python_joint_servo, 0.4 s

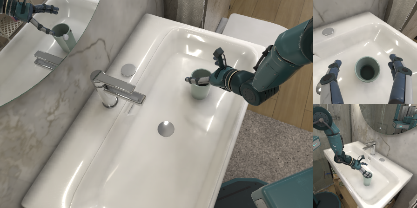R joints 65 -100 70 104 22 -49 87, 535 91 154, 79 21 -57, 26 -97 0, 104, tips 0 -59 123, 10 59 123, -10 59 123. Torso joints 818. Camera 147 346 798, 45 -10 -89, -34 -94 -7
arm.servo_j([1.128, -1.750, 1.215, 1.820, 0.388, -0.861, 1.521])
arm.gripper.move(0.104)
arm.move_thumb(0.000, -0.059, 0.123)
arm.move_index(0.010, 0.059, 0.123)
arm.move_middle(-0.010, 0.059, 0.123)
torso.move(0.818)

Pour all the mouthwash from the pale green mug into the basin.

arm.servo_j([1.122, -1.742, 1.238, 1.805, 0.384, -0.866, 1.524])
arm.move_thumb(0.000, -0.059, 0.122)
